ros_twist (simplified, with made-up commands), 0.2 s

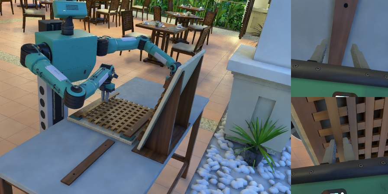R 313 110 79, 0 0 -100, 96 27 0, 17. L 468 640 53, 0 0 -100, 94 34 0, 55. Base. Camera 1467 -943 863, -56 71 -43, 74 66 13

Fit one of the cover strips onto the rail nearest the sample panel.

right_twist: {linear: {x: 0.000, y: -0.009, z: -0.004}, angular: {x: 0.00, y: 0.00, z: 0.00}}
right_gripper: {position: 0.009}
left_twist: {linear: {x: 0.001, y: -0.009, z: 0.002}, angular: {x: 0.00, y: 0.00, z: 0.00}}
left_gripper: {position: 0.055}
cmd_vel: {linear: {x: 0.000, y: 0.000}, angular: {z: 0.00}}
